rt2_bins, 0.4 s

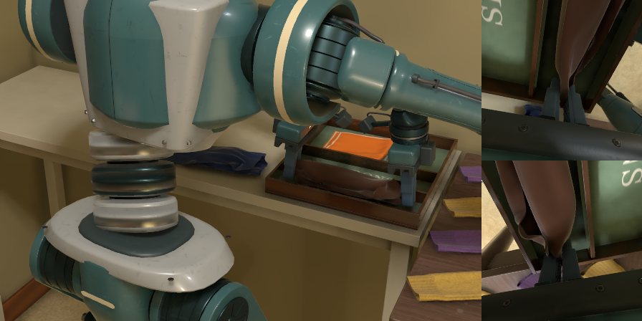R 378 -270 34, 3 -11 -99, 99 12 2, 4. L 353 -35 34, 0 11 -99, -99 -12 -1, 7. Base. Camera -775 -621 719, 75 47 -46, 53 -85 1

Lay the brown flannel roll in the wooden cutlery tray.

0 126 128 123 128 124 128 245 126 128 123 128 122 127 242 128 128 128
